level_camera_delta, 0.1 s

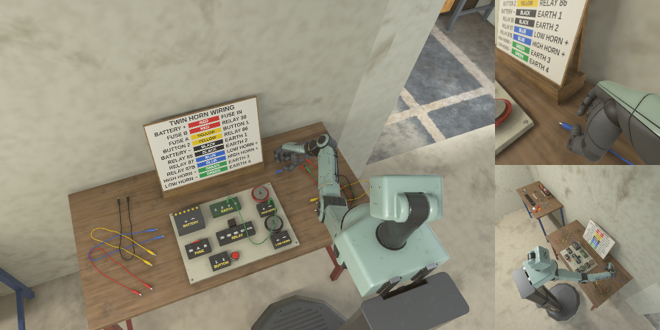R 201 1549 1037, -35 88 -30, -65 0 76, 10, tips 22 36 128, 23 77 130, 8 53 89, -14 48 79. Base. Camera 1574, 2 83 56, 100 -3 0

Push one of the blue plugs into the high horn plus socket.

R497508495500504500501t500499500i500500500m500500500r500500499
